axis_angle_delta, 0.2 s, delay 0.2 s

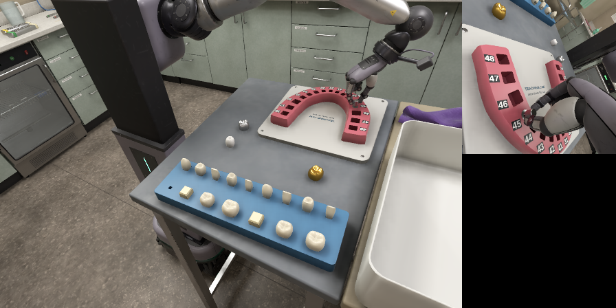R 124 -619 59, 4 1 -100, -56 83 -1, 2, tips 12 29 105, 13 50 105, 5 38 53, -8 37 47. Base. Camera -553 -708 477, 58 46 -67, 52 -84 -13

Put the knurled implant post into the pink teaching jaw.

position: -0.2 -0.2 0.0; rotation: -0.05 0.00 1.00 27.1; gripper: 0.9; thumb: 0.1 -0.5 0.0; index: 0.0 0.4 0.0; middle: 0.0 0.0 0.1; ring: 0.0 0.0 0.0
base: 0.0 0.0 0.0
